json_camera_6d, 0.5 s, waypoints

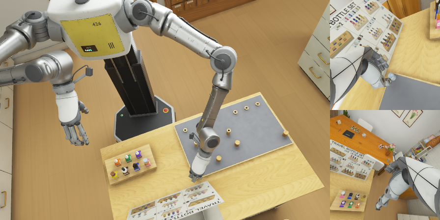R -279 56 833, 13 50 86, 5 86 -50, 104, tips 9 -10 133, 25 112 135, 7 113 135, -11 113 131. L 156 307 1179, 12 49 86, 46 -80 39, 33, tips 14 -26 134, 25 -75 136, 7 -76 135, -11 -43 71. Base. Camera 1253, -13 -50 -86
{"right": {"position": [-0.279, 0.056, 0.833], "rotation": [0.990, -0.111, -0.084, 0.054, 0.861, -0.505], "gripper": 0.104, "thumb": [0.009, -0.010, 0.133], "index": [0.025, 0.112, 0.135], "middle": [0.007, 0.113, 0.135], "ring": [-0.011, 0.113, 0.131]}, "left": {"position": [0.156, 0.307, 1.179], "rotation": [-0.881, -0.346, 0.322, 0.457, -0.798, 0.393], "gripper": 0.033, "thumb": [0.014, -0.026, 0.134], "index": [0.025, -0.075, 0.136], "middle": [0.007, -0.076, 0.135], "ring": [-0.011, -0.043, 0.071]}, "base": [0.000, 0.000, 0.000]}

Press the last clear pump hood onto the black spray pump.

{"right": {"position": [-0.279, 0.055, 0.833], "rotation": [0.990, -0.111, -0.084, 0.054, 0.862, -0.505], "gripper": 0.104, "thumb": [0.009, -0.010, 0.133], "index": [0.025, 0.112, 0.135], "middle": [0.007, 0.113, 0.135], "ring": [-0.011, 0.113, 0.131]}, "left": {"position": [0.160, 0.311, 1.185], "rotation": [-0.881, -0.343, 0.326, 0.457, -0.798, 0.394], "gripper": 0.034, "thumb": [0.014, -0.025, 0.134], "index": [0.026, -0.076, 0.136], "middle": [0.007, -0.076, 0.135], "ring": [-0.011, -0.043, 0.071]}, "base": [0.000, 0.000, 0.000]}
